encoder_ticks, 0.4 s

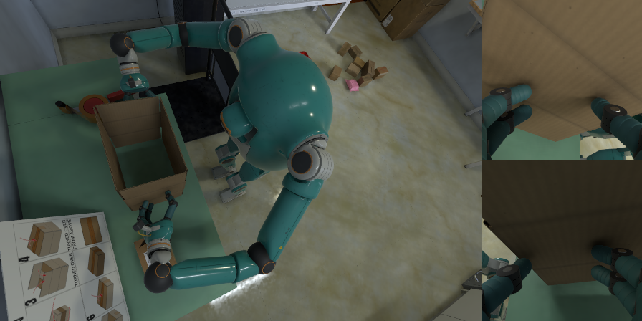R joints 35 52 -8 109 102 -80 41, 427 -157 162, 3 81 -59, 100 -4 0, 60, tips 0 -40 146, 12 38 147, -12 38 147. L joints 48 47 -15 85 115 -91 54, 469 150 174, -19 -87 -45, -87 -7 49, 60, tips 0 39 146, 12 -38 146, -12 -38 147. Torso joints 467. Base. Camera 416 304 931, -31 -23 -92, -90 39 21
2442,2635,1958,3293,3209,1133,2519,60,0,-40,146,12,38,147,-12,38,147,2594,2579,1879,3014,3351,1017,2662,60,0,39,146,12,-38,146,-12,-38,147,467,0,0,2048

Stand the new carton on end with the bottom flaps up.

2453,2621,1942,3269,3211,1125,2485,60,0,-39,145,12,37,148,-12,39,147,2611,2559,1855,2976,3359,1009,2697,61,0,41,147,12,-38,147,-12,-38,147,467,0,0,2048
